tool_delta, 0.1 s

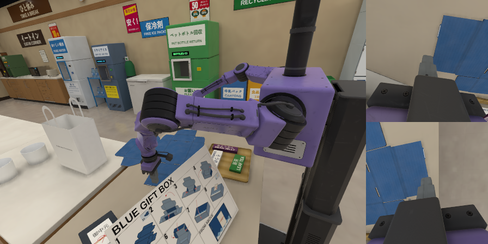R 11 552 1191, -30 95 9, 31 1 95, 0. L -181 571 601, 1 100 0, 30 0 95, 0. Base. Camera 637, -4 43 90, 100 9 0

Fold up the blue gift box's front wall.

R502521556500506497501 L507497544500501498501 B500500500
